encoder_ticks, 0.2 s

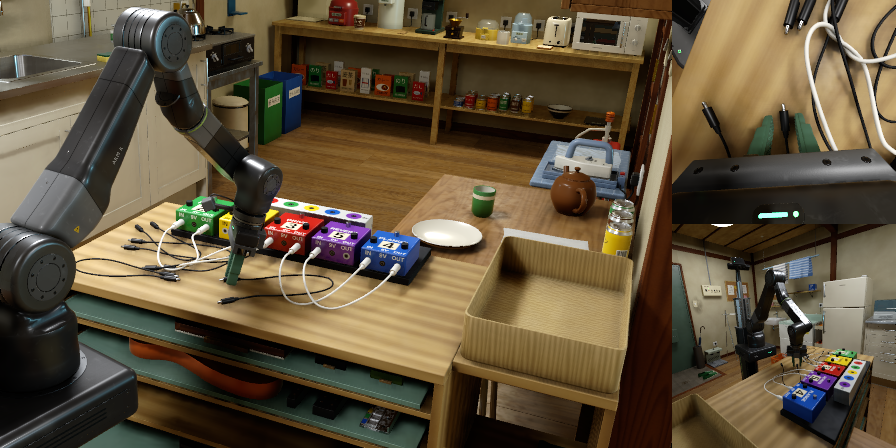R joints -4 50 82 12 59 -141, 544 10 16, -19 17 -97, 68 73 0, 27. Torso joints 449. Base. Camera -536 -970 720, 77 52 -37, 57 -82 5
2004,2620,2982,2190,2715,447,27,449,0,0,2048

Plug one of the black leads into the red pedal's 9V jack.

2002,2621,2980,2188,2717,444,0,449,0,0,2048
